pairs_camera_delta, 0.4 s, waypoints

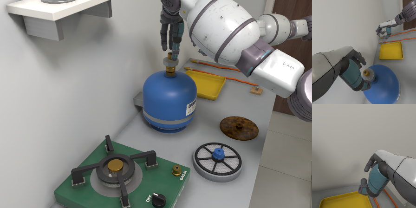R 198 -267 1359, -55 64 54, -48 -77 42, 15, tips 24 32 133, 26 82 135, 8 54 93. L 53 -191 987, -2 82 57, 20 56 -80, 62, tips 23 -16 153, 34 -100 155, 8 -98 155. Base. Camera 700, 1 -83 -55

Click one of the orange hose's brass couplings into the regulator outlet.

R: position x=+20 y=-2 z=+97 rotation rx=-11.3 ry=+21.6 rz=+14.9 grip=-1 thumb thumb_x=+0 thumb_y=+1 thumb_z=+0 index index_x=-1 index_y=+0 index_z=+0 middle middle_x=+1 middle_y=+0 middle_z=+0 | L: position x=-36 y=+22 z=-68 rotation rx=+9.2 ry=-7.2 rz=-0.4 grip=+14 thumb thumb_x=-1 thumb_y=+6 thumb_z=+0 index index_x=+0 index_y=-7 index_z=+0 middle middle_x=+0 middle_y=-8 middle_z=+0 | base forward=+0 left=+0 turn_left=+0.0
